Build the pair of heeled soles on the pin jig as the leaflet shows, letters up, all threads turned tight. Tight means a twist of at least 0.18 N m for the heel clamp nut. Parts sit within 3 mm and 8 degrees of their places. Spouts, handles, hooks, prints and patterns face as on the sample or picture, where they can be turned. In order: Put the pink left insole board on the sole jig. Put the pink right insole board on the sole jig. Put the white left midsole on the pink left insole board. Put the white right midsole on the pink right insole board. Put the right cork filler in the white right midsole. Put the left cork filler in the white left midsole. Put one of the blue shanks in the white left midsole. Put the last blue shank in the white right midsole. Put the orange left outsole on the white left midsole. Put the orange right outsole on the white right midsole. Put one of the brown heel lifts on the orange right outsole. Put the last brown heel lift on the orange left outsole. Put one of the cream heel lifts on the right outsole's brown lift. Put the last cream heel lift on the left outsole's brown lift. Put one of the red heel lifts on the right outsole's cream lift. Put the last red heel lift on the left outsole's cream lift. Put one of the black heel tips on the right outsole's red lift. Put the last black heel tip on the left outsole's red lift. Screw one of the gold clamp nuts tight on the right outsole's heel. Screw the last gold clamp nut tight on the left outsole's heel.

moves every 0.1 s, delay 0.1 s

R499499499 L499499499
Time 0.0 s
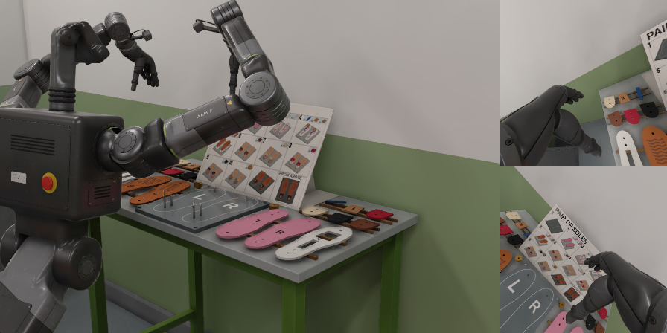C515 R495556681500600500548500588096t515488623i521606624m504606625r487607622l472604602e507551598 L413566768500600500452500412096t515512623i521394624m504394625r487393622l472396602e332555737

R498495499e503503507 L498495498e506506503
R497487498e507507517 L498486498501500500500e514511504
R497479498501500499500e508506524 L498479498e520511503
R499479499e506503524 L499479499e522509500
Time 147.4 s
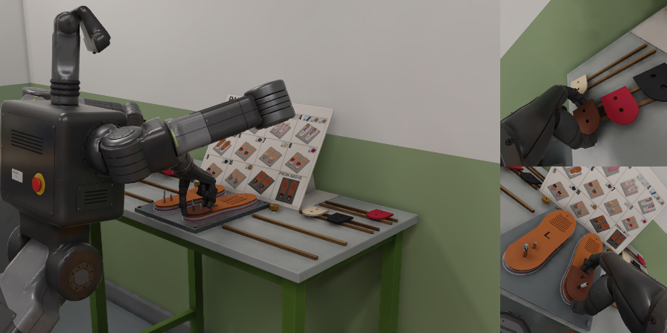C515 R463632649499600502569499573068t515506624i524589626m507589625r490543556l478542550e510554594 L420638778500600500443500418064t515493624i524415626m506414625r490460566l478461560e338573722

R501485499i500501500m500502500r500496504l501498505 Lt502483499i499505500m500508499r500500497
R508474500t500497500i500501500m500502500r500499505l500499504 Li499506500l501500497
R517469501r500499503l501498504e502480472 L500497499t501485499i499508500m500509499r500500497l501500497
R533474503t500499500r500501504l501499504e505485461 L500492498r500500497
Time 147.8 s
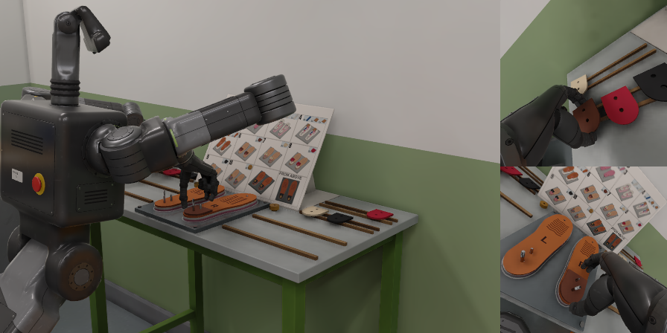C515 R466623649499600502569499573074t515502624i524591626m507591625r490541560l478540555e511548587 L420638778500600500443500418061t516490624i523414626m506415625r490460563l479461557e338573722

R546485505l501499504 L500485496r500500497l500500498
R556494506499500500500r500501503 L502476488r500500497l500500498
R558498507r500500502l500500502 L504471478500501500500
R558500507 L507475463500502500500r500499497l500499498
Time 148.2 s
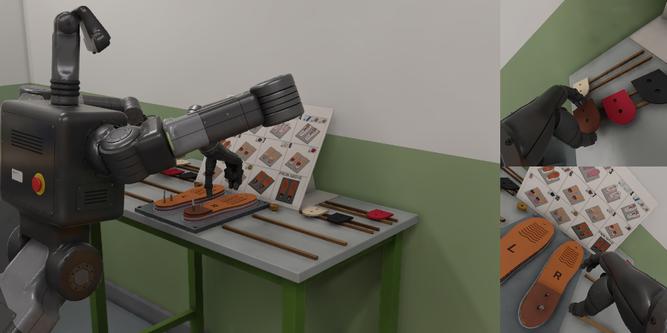C515 R483619652499600501569500573074t515502624i524591626m507592625r490542564l479539559e514548574 L421632775500600500443500418061t516491624i523415626m506415626r490460560l479460554e336572722

R559500507r500499501e503509476 L509485451500502500500
R559499507r500499501e502505479 L511492443500502500500
R559498507 L511493443500502500500r499499498l500499498
R559499507500500499500 L511494442499503500500e502495500
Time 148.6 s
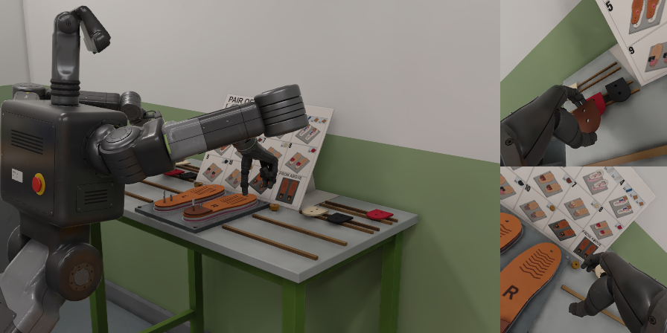C515 R507620655498600501569500573074t515502624i524591626m507592625r490541565l479539559e515552563 L425626756500600501440501420061t516491624i523415626m506415626r491459558l479459553e332569721

R558500507r500500501 L511494443e505493501
R558500507 L511495442500503501500t500485499i500507500r500498499
R556502507 L511495443
R546511506 L511495443500503500500
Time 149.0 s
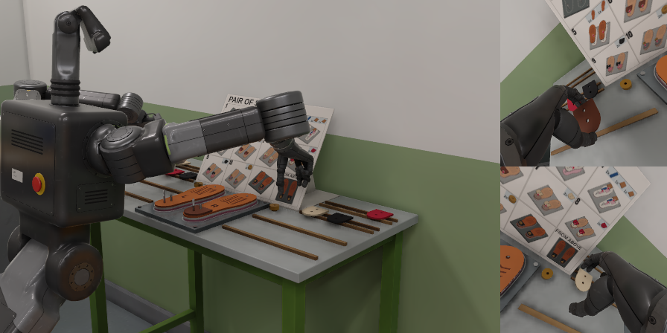C515 R531620658499600500569501573074t515502624i524591626m507592625r490540566l479539559e516555561 L429624733500600501438501422061t516491624i524415626m506415626r490458556l478459551e333567721

R534520504500500499500 L511495443499502500500e523494505
R518522502 L510494443499502500500e527491505
R507517501 L510494442499502500500e535490504
R501509500 L510494442500503500500e540490503
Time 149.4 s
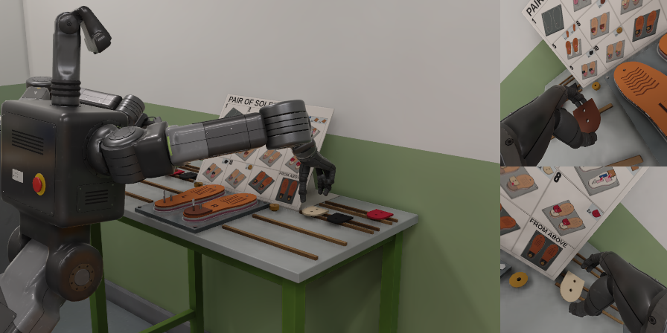C515 R543627659499600500569501573074t515502624i524591626m507592625r490541566l479539559e517559565 L433622711500600500436500424061t515491624i524415626m507415626r490457556l478459551e342565723

R499503499 L510495443500503500500
L511494443
L510495444499502501500
L510496447499503500500e555490490
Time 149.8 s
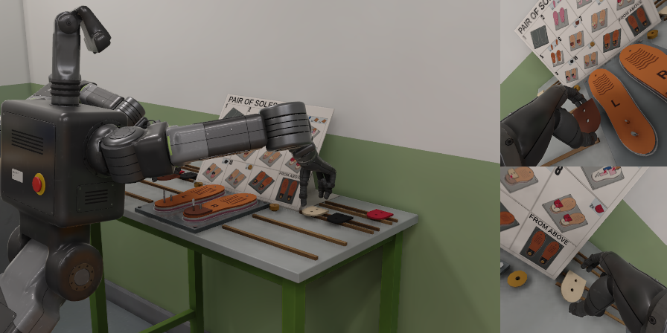C515 R543629659499600500569500573074t515502624i524591626m507592625r490541566l479539559e517560565 L438620685500600500433500426061t515491624i524415626m507415626r490457556l478459551e366561722

L508499453
L505503466500502500500
L502507480
hold
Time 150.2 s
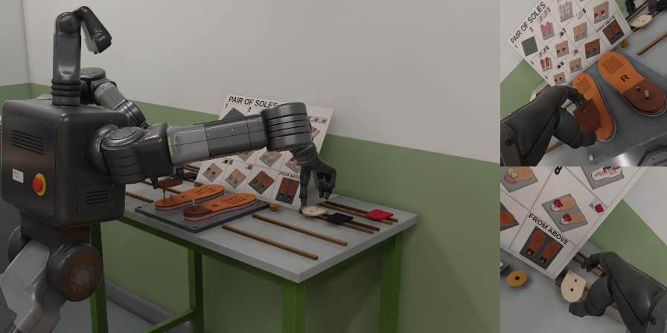C515 R543629659499600500569500573074t515502624i524591626m507592625r490541566l479539559e517560565 L441621671500600500431500428061t515491624i524415626m507415626r490457556l478459551e382559719

L499502498
hold
L499499500
hold
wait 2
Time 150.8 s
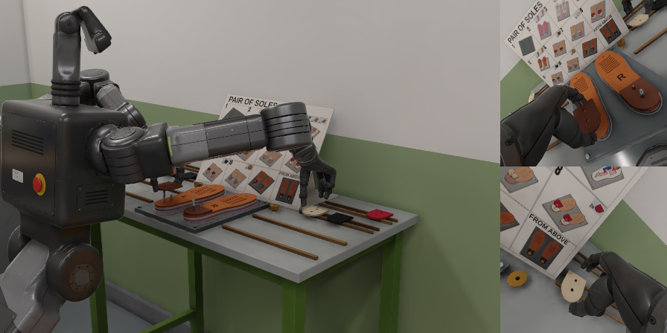C515 R543629659499600500569500573074t515502624i524591626m507592625r490541566l479539559e517560565 L441622670500600500431500428061t515491624i524415626m507415626r490457556l478459551e383560718

R498498501 L498500501
R497498501
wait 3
L498499500
L497500500500501499500
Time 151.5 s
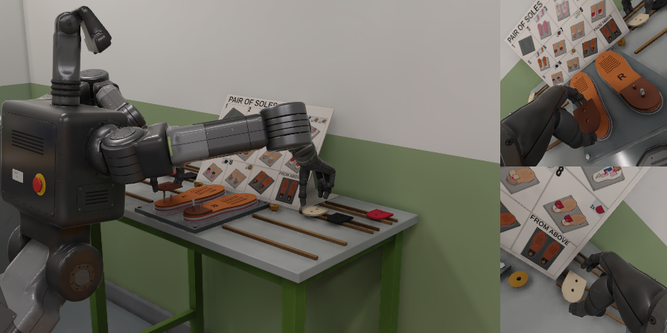C515 R543629660499600500569500573074t515502624i524591626m507592625r490541566l479539559e517560565 L441622671500600500431500428061t515491624i524415626m507415626r490457556l478459551e382560719

L497501500
L497502500
L499505500
L499507500
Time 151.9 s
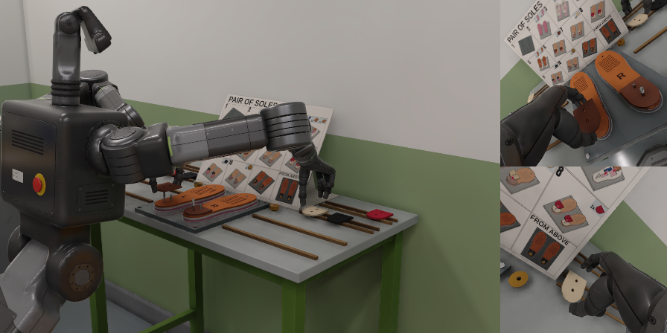C515 R543629660499600500569500573074t515502624i524591626m507592625r490541566l479539559e517560565 L440623671501600500430501428061t515491624i524415626m507415626r490457556l478459551e381561719

hold
hold
hold
R499506499500501499500t500502500i500498500m500498500 L499501500
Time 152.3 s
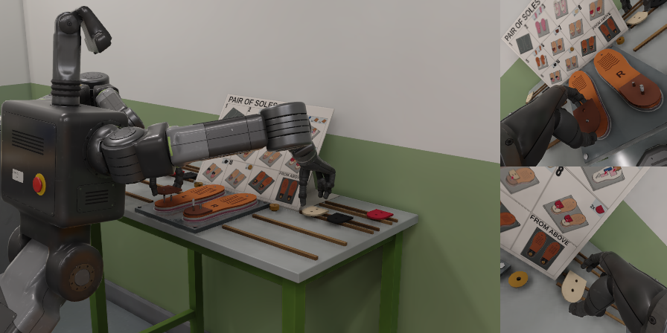C515 R543629660499600500569500573074t515502624i524591626m507592625r490541566l479539559e517560565 L440625671501600500430501428061t515491624i524415626m507415626r490457556l478459551e382562719

R499513499t501504500r500500499e500502503 L499503500
R499518499t500502500r500499500 L499507500
R500516500t500504500i500498500m500498500 L498510500
R500515499t500499500i499500500m500499500 L498514500
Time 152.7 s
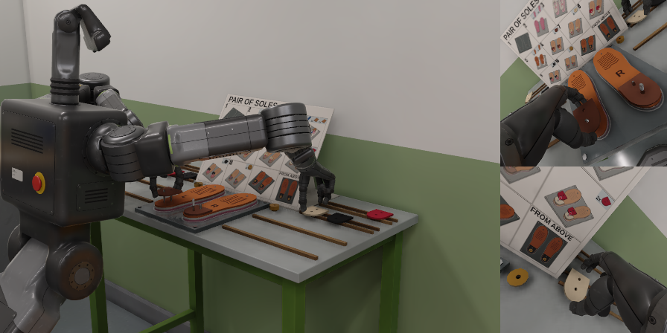C515 R543634660500600500569500572070t515505624i524589626m507590625r490540566l479539559e517561566 L440627671501600500430501428061t515491624i524415626m507415626r490457556l478459551e382563719

R500508500t500502500i500498500m500497500 L499512500t501488499i500505500m499506499
R499502500t500505500i500496500m500495500r500501500 L499508500t500496500i500502500m500502500
Rt500505500 Lt500501500i500499500m500499500
R498498500t500505500i500495500m500495500 Lt500501500
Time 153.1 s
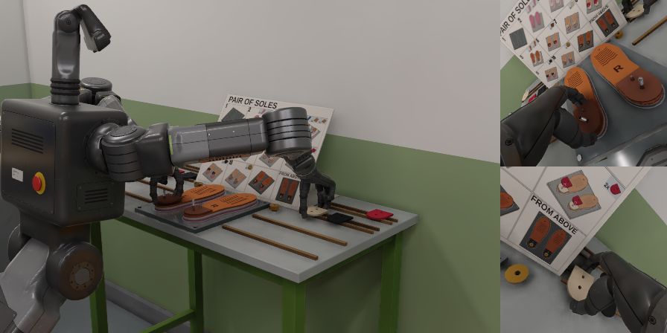C515 R543638659500600500569500572062t515508624i524586626m507586625r490540566l479539559e518563567 L440632671501600500430501428063t515492624i524414626m506414626r490457556l478459551e383567719

Rt500501500i499500500m500499500 Lt500502500i500498500m500498500
Rt500506500i500498500m500497500r500500499l500500499 Lt500502500i500497500m500497500
Rt501512499i500496500m500495499r500500497l501500497 Lt500504500i500496500m500496500
Rt501516499i500493500m500493499 L499493500i500498500r500501502l500501501
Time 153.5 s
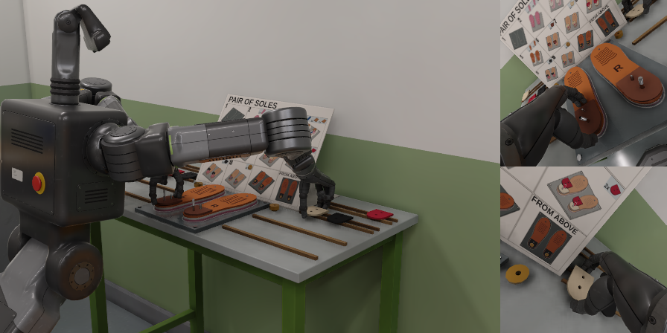C515 R543638659500600500569500572061t515509624i524585626m507585626r490540566l479539559e518563567 L440632671501600500430501428067t515494624i524412626m506412626r490457556l478459551e383567719

Rr500500497 L499486501t500503500i500498500m500498500r500504503l501503503
Rt500515499i499491500m499491499r500500497l501500497 L499476506t500502500m500498500r500501505l500502505
R499497500 L498470514500501500500r500501504l500501503
R499492500r500500497 L497475528i500499500r500499505l500500502e464485507
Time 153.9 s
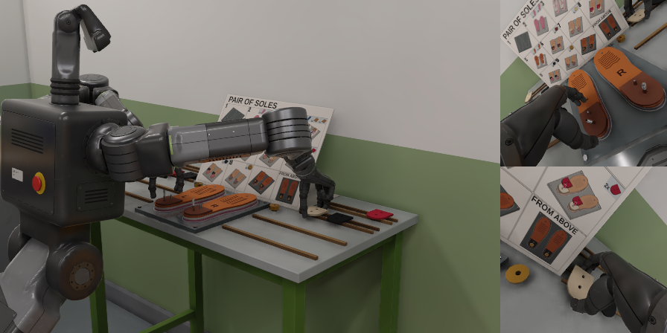C515 R543638659500600500569500572059t515510624i524585626m506584625r490540562l479539555e518563567 L440625672501600500430501429073t515497624i524409626m506409626r490459560l478461555e381564720

R498485500r500500497l500500498e499493499 L497484542500501500500r500501505l500499503e454492508
R498473500 L496494551500501500500e448502508
R497461500r499501497l500501498 L497498556500502500500r500500502l500499503e449507505
R491460498 L496502556r500500501e453508503
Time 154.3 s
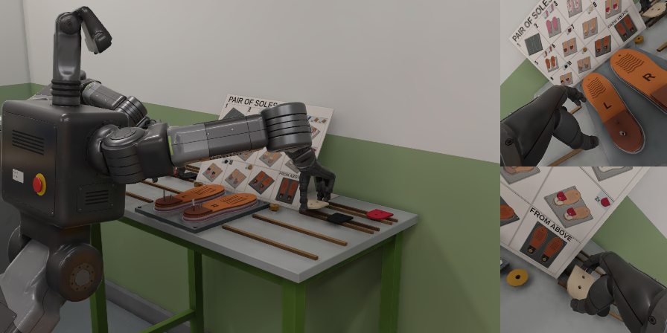C515 R543631660500600500569499572059t515510624i523584626m506584625r491540559l479539553e517561566 L439620689500600500429500430074t515498624i524409626m506408626r490460565l478460558e364560723

R482467497 L496502556l501500501
R468479496r500501499l500501499 L496501557501501499500l501501501
R456491494 L496501556501502500500
R447497493 L497501556
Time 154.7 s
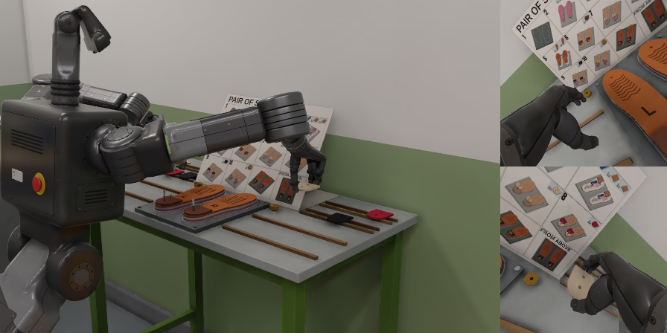C515 R532620658500600500569499572059t515510624i523584626m506584625r490541557l479541551e516555562 L438621715500600500427500431074t515498624i524409626m506408626r490460566l479461560e345564723

R445498493m500492499r500501499l500501499 L497501556500502500500
R444498493e498492505 L497501556
R444499492e497490510 L497500556500501499500
R445500492 L497500555501501499500e499501500
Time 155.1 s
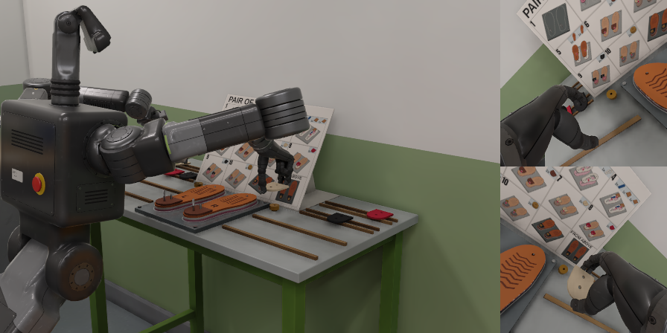C515 R512619656501600501569499572059t515510624i523584626m506584626r490542556l478542551e516553562 L437622735500600499426499433074t515498624i524409626m506408626r490460566l479461560e340566722

R445500492 L497501555501502500500e501499500
R444499493 L497500556
R444499492 L497501555
R444500492 L497501555500501500500
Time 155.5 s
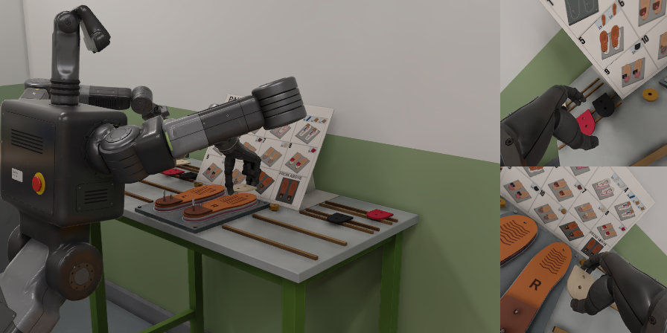C515 R490619653501600501569499572059t515510624i523584626m506584626r490542556l478542550e514549569 L436623757500600500425499434074t515498624i524409626m506408626r490460566l479461560e341567722

R446500492 L497501555501502500500
R450501493e488491540 L498500555
R455503493e485490540 L497501555501501500500
R469505495e489496530 L498504550501501500500
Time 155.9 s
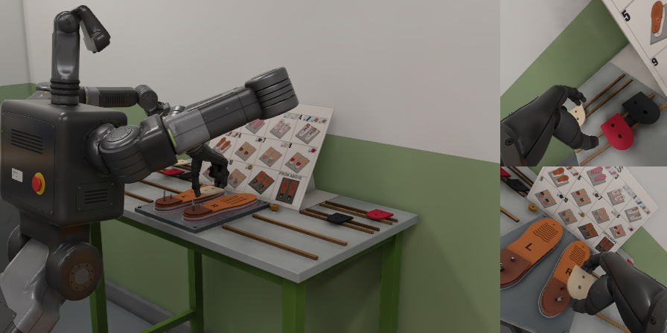C515 R467620650501600500569499572059t515510624i523584626m506584626r490542556l478542550e510545588 L435624783500600499423499436074t515498624i524409626m506408626r490460566l479461560e352570724

R483507497 L498508543501501500500
R494506498 L499511527501501500500
L500511512
L499507503
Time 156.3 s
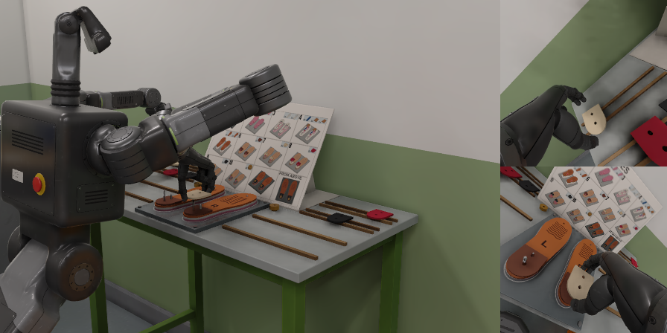C515 R463623650500600500569500572059t515510624i523584626m506584626r490542556l478542550e508545593 L435628795500600499422499437074t515498624i524409626m506408626r490460566l479461560e362574724

hold
hold
hold
hold
hold
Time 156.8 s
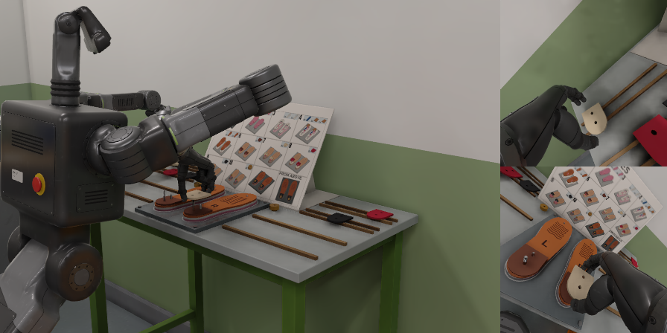C515 R463623650500600500569500572059t515510624i523584626m506584626r490542556l478542550e508546593 L435629796500600500422500437074t515498624i524409626m506408626r490460566l479461560e363576724

L500498498
R501499498 L501497497
L501497497
R501500498
Rt499516499r499501500
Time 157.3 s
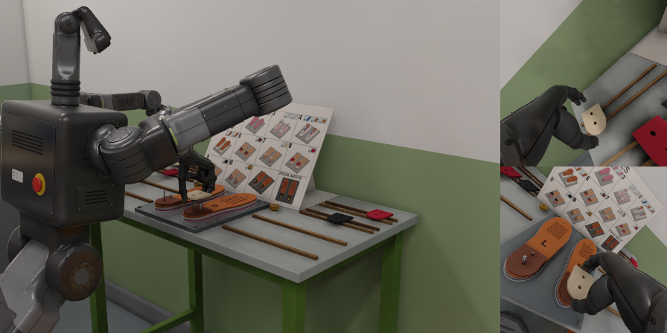C515 R463623650500600500569500572059t515510624i523584626m506584626r490542556l478542550e508546592 L435629795500600500422500437074t515498624i524409626m506408626r490460566l479461560e363575724

hold
hold
R500499497
R500499496500499500500
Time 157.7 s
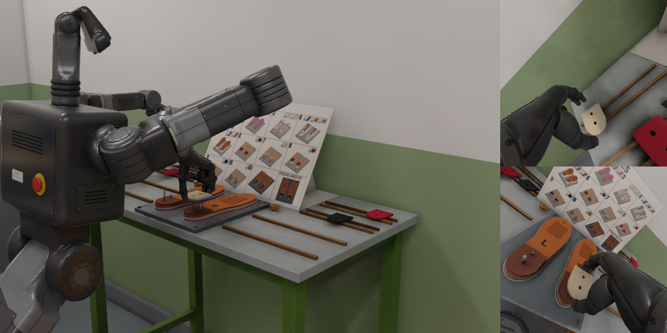C515 R463623650500600500569500572059t513509624i523584626m506584626r489543556l478542550e508546592 L435629795500600500422500437074t515498624i524409626m506408626r490460566l479461560e363575724

R500500496
R500501498t502516498i500493499
R500504498
R500506499
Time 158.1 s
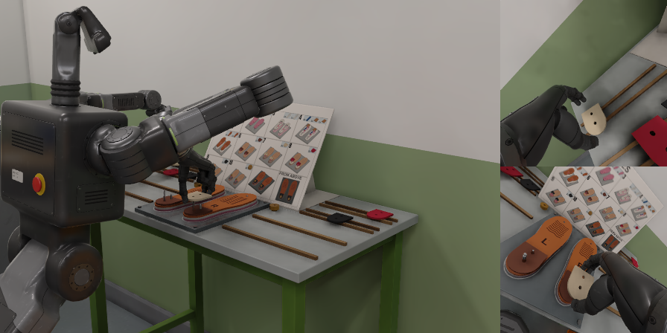C515 R463623649500600500569500573059t514510624i524584626m506584626r489543556l478542550e509546592 L435629795500600500422500437074t515498624i524409626m506408626r490460566l479461560e363575724

R500505498
R500502499
hold
hold
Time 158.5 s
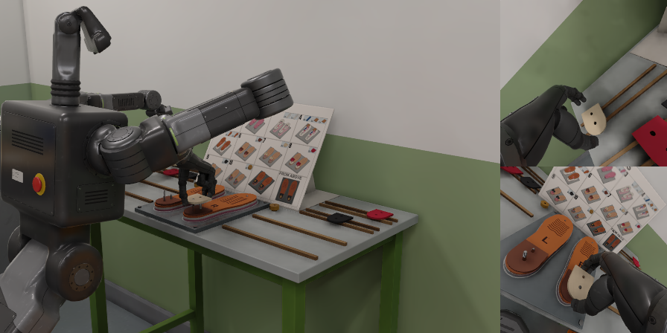C515 R463625649500600500569500573059t514510624i524584625m506584626r489543556l478542550e509548593 L435629795500600500422500437074t515498624i524409626m506408626r490460566l479461560e363575724

hold
R500500499500500499500 L501506498t500499500i500499500
R499502499500500498500 L501514498500501499500t500495500i500501500m500503499r500500499l500500499
R499507499 L500519498t500498500m500502500r500500501l500501500
R499511499 L499517499t500497500i500501500r499500500l500500499
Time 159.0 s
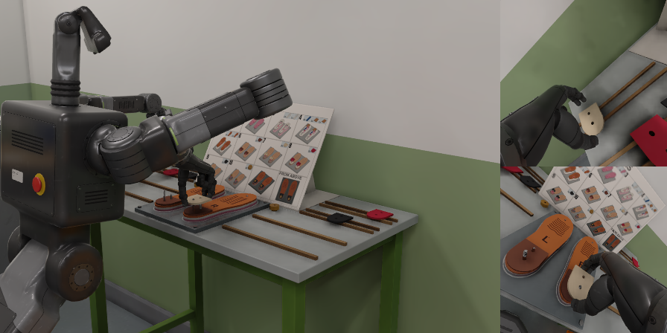C515 R463626649502600500569499573059t514510624i524584625m506584626r489543556l478542550e508548594 L435633795500600500422500438071t515496624i524409626m506410625r490460565l479461559e363577724

R500513499 L500512499t500492500i499504500m500504500r500500499l500500499
R501511499t501512500i499494500m500494499 L500507499t500498500i500501500m500503500r500499500l500499500e504501499
R501508499t501504500i500498500m500498500 L500503499t500496500i500504500m500505500r500500501l500500501
R500503499t500499500i500501500m500501500 L500500498t499501500i500504500m500501500r500500501
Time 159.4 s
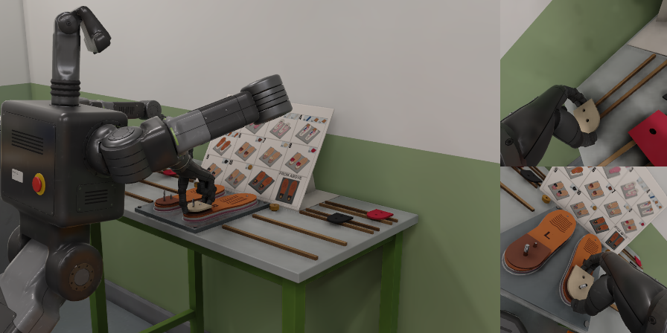C515 R463631649502600500569499573060t514509624i524584625m506584626r489543556l478542550e509551596 L435638795501600500422500438064t516491625i524411626m506413625r490460565l478461559e364580724

Rt500499500i500502500m500502500
Rt500499500i500502500m500502500 L500499498i500504500m500499500
Rt500498500i500503500m500502500 Lt501495500i500501500m500503500r500500499l501500499
R500498499t500495500i500504500m500504500r500499501l500499501 Lt501489500i500503500m500505500r500500497l501500497
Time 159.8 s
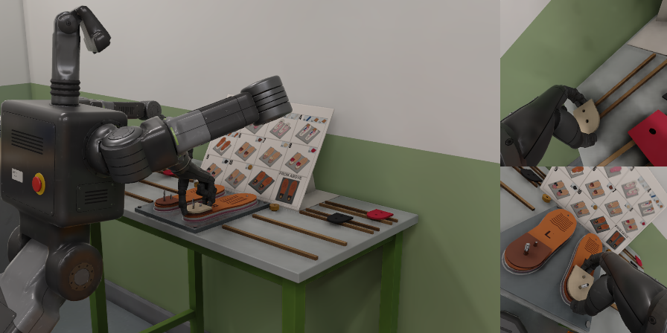C515 R463632649502600500569499573064t514507624i524586625m506586626r489543556l478542550e509552597 L435638795501600500422500438063t515492625i524415626m506413625r490460566l478461560e364579724

R500493499t500496500i500503500r500500503l501497503 Lt501484499i499505500m500508499
R501486499t500498500m500502500r500499504l500499504e497488495 Lr500500497l501500497
R506476498t501499500i500502500m500502500r501497505l500499503 Lt501485499i499507500m500508499r500500497l501500497
R514470499r501497504l501500506 L500497498r500500497
